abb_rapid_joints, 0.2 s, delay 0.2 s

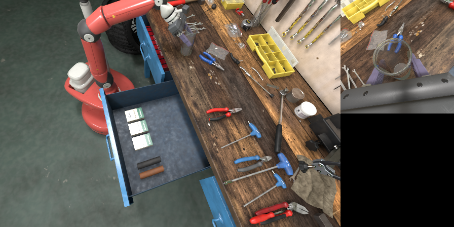R joints -53 -3 -18 73 -20 64 -156, 506 214 357, 74 15 -65, 19 -98 0, 57. Torso joints 129. Camera 652 -478 930, -9 44 -90, 90 43 12
MoveAbsJ [-52.8,-3.2,-18.5,73.3,-20.1,63.8,-155.9], vmax, fine, tool0;
g_MoveTo 57.5;
Set_torso [129.3];

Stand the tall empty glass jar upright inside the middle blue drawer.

MoveAbsJ [-47.5,-2.7,-22.7,68.1,-18.8,67.5,-159.0], vmax, fine, tool0;
g_MoveTo 47.5;
